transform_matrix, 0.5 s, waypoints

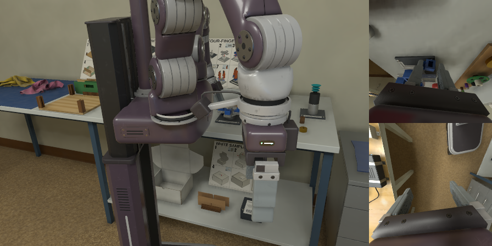R 237 -499 281, 0 0 -100, 0 100 0, 94. L 173 538 48, 37 -23 -90, 53 85 -1, 37. Base. Camera 181 -876 557, -13 91 -39, 99 12 -5
right matrix: -1.000 0.000 -0.001 0.237 0.000 1.000 0.001 -0.499 0.001 0.001 -1.000 0.281; gripper: 0.094
left matrix: -0.766 0.527 0.368 0.173 0.471 0.850 -0.235 0.538 -0.436 -0.006 -0.900 0.048; gripper: 0.037
base: 0.000 0.000 0.000

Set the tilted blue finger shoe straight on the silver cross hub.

right matrix: -1.000 0.000 -0.001 0.237 0.000 1.000 0.002 -0.499 0.001 0.002 -1.000 0.281
left matrix: -0.767 0.524 0.369 0.179 0.472 0.852 -0.228 0.534 -0.434 -0.001 -0.901 0.031
